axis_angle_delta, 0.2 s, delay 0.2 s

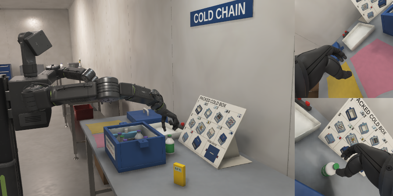R 698 -176 135, 0 0 -100, 100 0 0, 38, tips 13 14 105, 20 64 105, 5 65 106, -8 33 56, -18 33 50. L 462 267 222, 0 0 -100, -100 0 0, 39, tips 12 -14 105, 20 -65 105, 5 -66 105, -8 -34 55, -18 -33 50. Base. Camera 129 -1454 563, 33 93 -18, 94 -34 -4

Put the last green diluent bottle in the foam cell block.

right position: 0.0 -0.2 -0.9; rotation: -0.04 0.10 0.99 0.5; gripper: 3.8; thumb: 0.0 0.1 0.0; index: 0.0 0.0 0.0; middle: 0.0 0.0 0.0; ring: 0.0 0.0 0.0; little: 0.0 0.0 -0.1
left position: 0.0 0.0 0.0; rotation: 1.00 0.02 0.03 0.1; gripper: 3.9; thumb: 0.0 0.0 0.0; index: 0.0 0.0 0.0; middle: 0.0 0.0 0.0; little: 0.0 0.0 0.0
base: 0.0 0.0 0.0
